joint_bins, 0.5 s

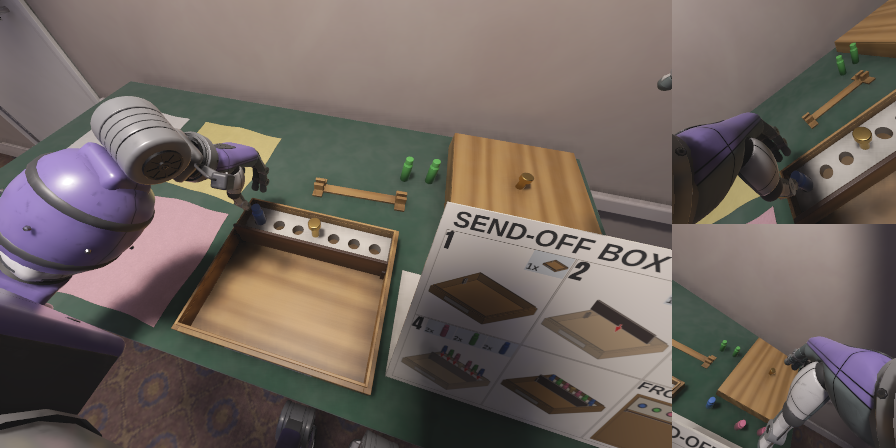R joints 113 55 -42 126 -103 111 -122, 447 -208 1143, 0 0 -100, 100 0 0, 96, tips 15 -12 123, 21 106 124, 4 106 125, -13 107 122. L joints 30 50 1 136 39 -89 33, 428 275 891, 1 0 -100, -100 0 -1, 33, tips 14 -23 124, 24 -71 125, 6 -71 125, -10 -40 66. Torso joints 395. Base. Head 18 55. Camera 166 22 1264, 54 18 -82, 31 -95 0

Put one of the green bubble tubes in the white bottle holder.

128 128 128 128 128 128 128 255 128 128 128 128 128 128 128 128 128 128 128 128 197 98 65 99 108 108 130 88 128 128 128 128 128 128 128 128 128 128 128 128 128 128 128 128 128 128
